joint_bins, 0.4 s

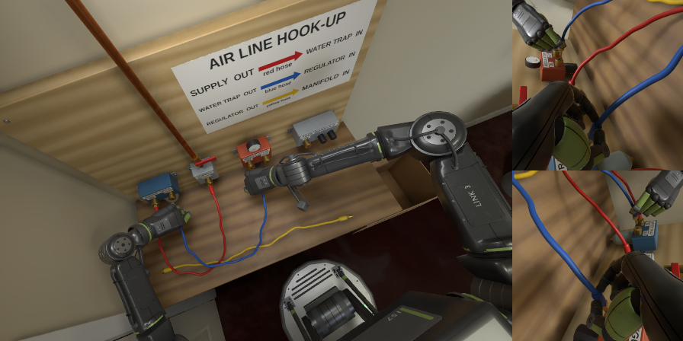R joints 101 19 -114 91 69 -31 -5, 566 30 128, 52 -11 -85, 11 99 -6, 3, tips 17 34 106, 18 59 108, 6 45 62, -10 43 56, -22 42 51. L joints 52 42 -26 67 88 -83 -107, 605 316 129, 56 -6 -83, 19 98 6, 4, tips 18 -33 106, 18 -58 108, 6 -46 62, -10 -43 56, -22 -42 51. Torso joints 453. Base. Camera 287 105 854, 40 -12 -91, -49 -86 -11

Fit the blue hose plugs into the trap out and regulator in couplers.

127 128 128 126 130 129 125 0 128 128 128 128 128 128 128 128 128 128 128 128 128 128 128 129 127 128 126 128 128 127 0 128 128 128 128 128 128 128 128 128 128 128 128 128 128 128 128 128 128 128
